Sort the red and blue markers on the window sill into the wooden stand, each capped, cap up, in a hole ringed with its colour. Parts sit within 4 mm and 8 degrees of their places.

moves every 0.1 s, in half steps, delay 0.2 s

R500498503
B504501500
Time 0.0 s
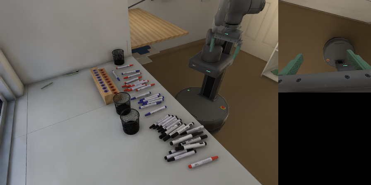C541 R603609447500600500430500572110e633525531

B514503500
R499502498 B527505500
B539508501
B549510501
B556511500
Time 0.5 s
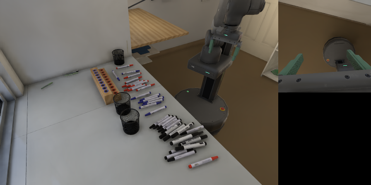C541 R595609436500600500430500571110e627525522

B559511500
B558511501
B555511501
B548510500
B539508500
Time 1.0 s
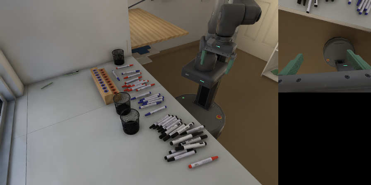C541 R579609411500600500430500571110e609525495

B527505500
B515503500
hold
hold
hold
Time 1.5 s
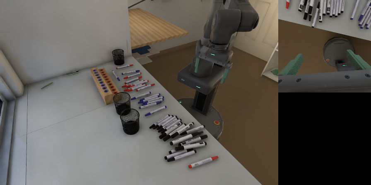C541 R571609400500600500430500571110e601525484

hold
hold
hold
hold
R490494516
R478486529
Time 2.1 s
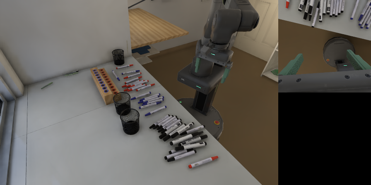C541 R571609400500600500430500571110e601525484

R468478546
R460474558
R450470568500502500500
R444466573
R443466575498504501500
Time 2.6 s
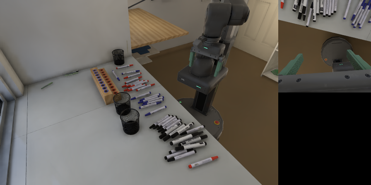C541 R563604411500600500430500571110e601523494

R443466575
R444466576501504502500
R444468576500506503500
R443468575498508501500
R443468575498508501500
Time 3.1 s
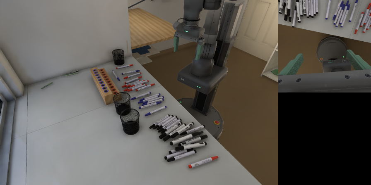C541 R546594434499600498433501574110e604522506

R443468575500508503500
R443468575501508502500
R443468575501510502500
R440468574500510503500
R441470576501510502500
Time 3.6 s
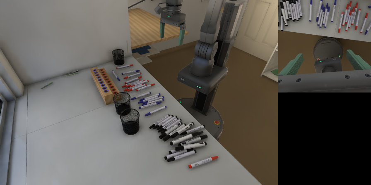C541 R530585455499600497440501580110e607522509

R441470576503510503500
R441472576503508503500
R443474575501508502500
R441476576503508500500
R443478575503508500500
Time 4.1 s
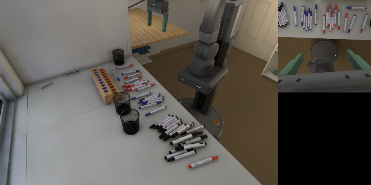C541 R515578474497600498446500584110e603522506

R449484567502506499500
R457490555502504499500
R470500539503502497500
R482508525505502496500
R492510512
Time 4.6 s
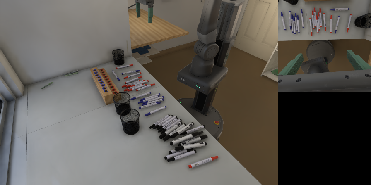C541 R501574492498600499451500587110e593523504

R500508503
R502504499500500500500
R502500499
hold
hold
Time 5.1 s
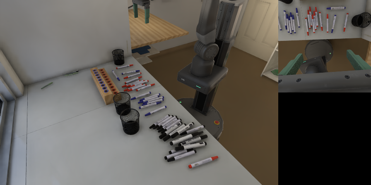C541 R499576494500600500451500587110e591523503

hold
hold
R504498499
hold
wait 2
R502510487500498497460
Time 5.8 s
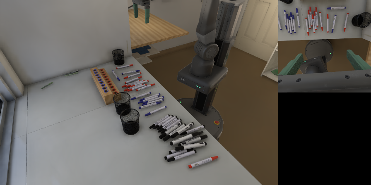C541 R500575494500600500451500587110e592523503

R504522471500498494460
R505534454501498489460
R506544442501496486460
R506554432501496486460
R508558425503498485460
R508560423504498483460
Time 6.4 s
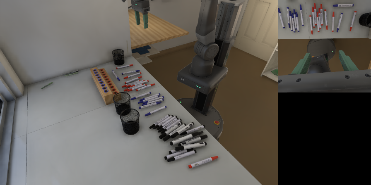C541 R501586481510599501449504586070e585524499

R508560423506498485460
R508558425504498486479
R508558425504498486500
R508560425505500488500
R509560424507502489500
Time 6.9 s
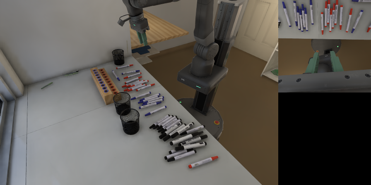C541 R502601462524597506448507585028e573529488

R510560426507502489500
R509560427507500489500
R508560425506502492500
R509560427506502492500
R510562428506502492500
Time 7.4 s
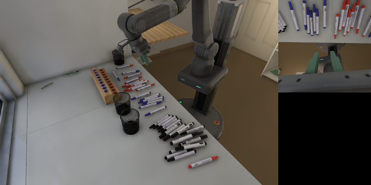C541 R504620438535593513450506586028e562537473

R507562428505504493500
R507562428506504495500
R509564430506504495500
R511566430505504496500
R511566436506504498500
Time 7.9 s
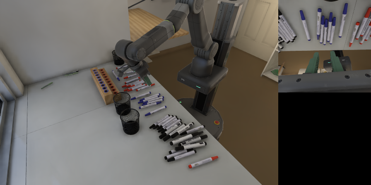C541 R506636420541590518453504588028e553551456

R510560444506504498500
R509552455503502497500
R508540472502502499500
R507528486502502499500
R505516496502500499500
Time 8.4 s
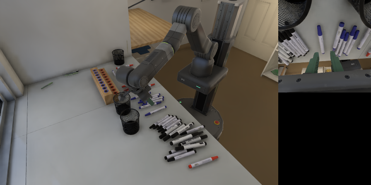C541 R508653404544587522455501589028e549563443

R503510500
hold
hold
hold
hold
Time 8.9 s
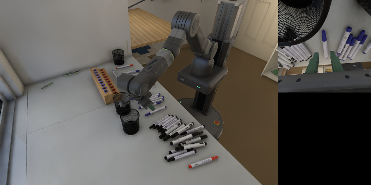C541 R509657403545587522455500590028e549565442

hold
R500498503
hold
R500498503
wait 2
R512514508
R522530513
R526536515
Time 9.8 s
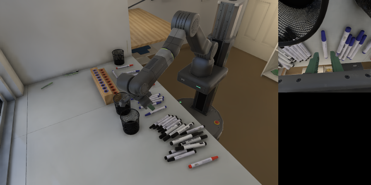C541 R510659404545587522455500590028e549565442

R524536513
R516530510
R510524505
R505514503
R501506502
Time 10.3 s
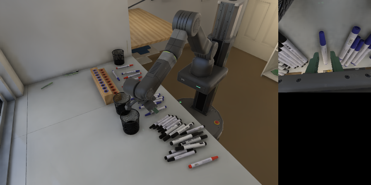C541 R515668407545587522455500589028e550565441

hold
hold
R501498502500500500472
hold
hold
hold
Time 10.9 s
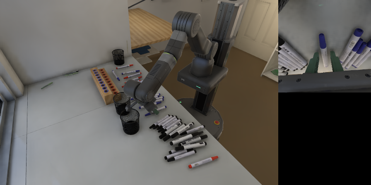C541 R515668407545587522455500589020e549565441

hold
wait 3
R501480502
R500462503497500503500
R491452508495500512500
R479450515490502522500
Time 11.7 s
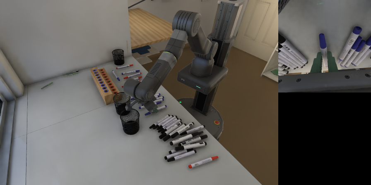C541 R514663407543588521455500589012e551563443

R471452519488504529500
R464456520489504533500
R461460520487502534500
R461464520487502534500
R460466521487500534500
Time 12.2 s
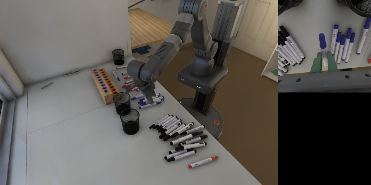C541 R506652411519598511458498591012e559548454

R459468519486500536500
R457470521486500536500
R457470523487498534500
R456472522487496534500
R456472522484496534500
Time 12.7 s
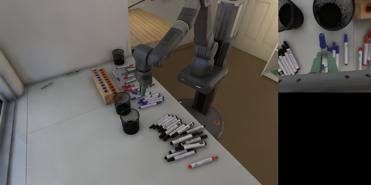C541 R494644417486599498459496591012e567539465

R453474524484496534500
R448474526486494533500
R447476524486492533500
R445478525483492533500
R444478527482492531500
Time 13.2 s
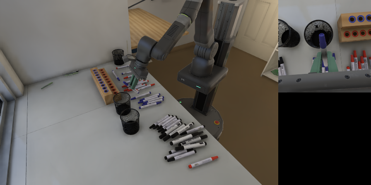C541 R478636423454587481454495589012e570534474

R441480526482490531500
R438482526481490530500
R438482526481490527500
R444486524484490521500
R453492519486490517500
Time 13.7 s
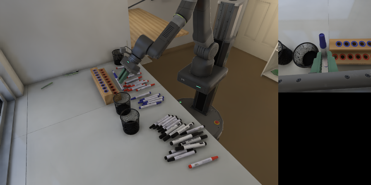C541 R463632430437569464448497585012e565534479

R456494516487490516500
R453496516486490514500
R451500513485490513500
R460506505489492509500
R474512501495494507500
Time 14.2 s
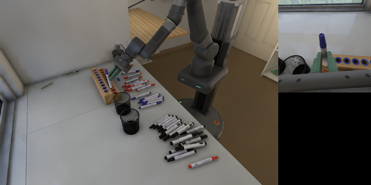C541 R450631434432553449440500580012e554538482

R489512499
R499508498498500501500
hold
R503498500
hold
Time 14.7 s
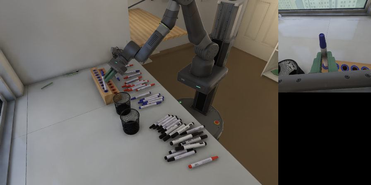C541 R446634433432550446438501579012e549541481

hold
hold
hold
R503498500
R504498499
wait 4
R498500501
R498502501
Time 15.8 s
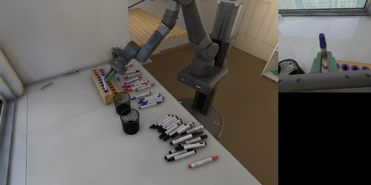C541 R446634433432550446438500579012e549541481

R500506500
R503508500
R503508500
R503510500
R503510500
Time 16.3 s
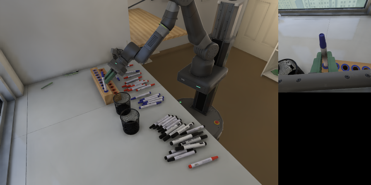C541 R446637433432550446438501579012e548542481

R501510502
R501510502
R503508500
R503508500
R503510500
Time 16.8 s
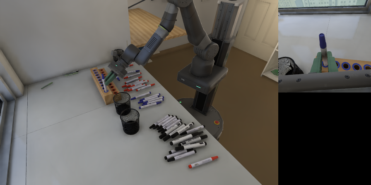C541 R446640433432550446438500578012e546544480

R503510500
R503508500
R501508502
R501510502
R503510500
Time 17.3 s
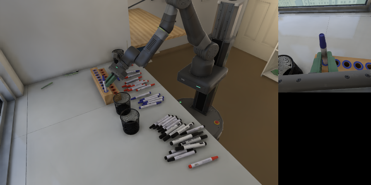C541 R446643433432550446438501579012e545545479

R503510500
R503508500
R503506500
hold
hold
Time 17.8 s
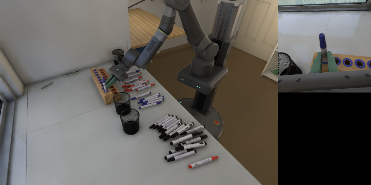C541 R446646433432550446438500579012e543546478

hold
R503498500500500500510
R503498500500500500508
hold
hold
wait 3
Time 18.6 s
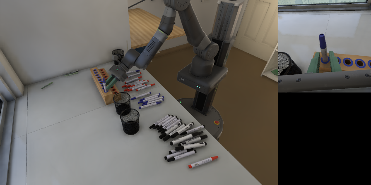C541 R446646433432550446438500579020e543547478

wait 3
R512486508
R524472516502500499500
R534470518509504495500
R543478516515510490500
R546486508520512483500
R544494505524512479508
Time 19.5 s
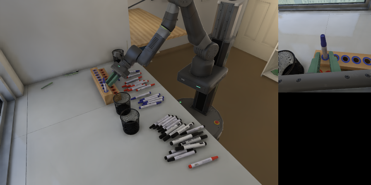C541 R451641437432554450440499580020e552540480

R539500503523514478500
R540504500522512476500
R541506499522510473500
R540506498521510472500
R538506499519510470500
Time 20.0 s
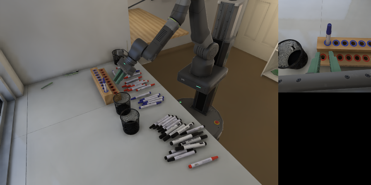C541 R463641438443578474449492586028e562535478

R537508500518510469500
R536510499517510467500
R534510500517508467500
R534510500516508466500
R533512498516506466500
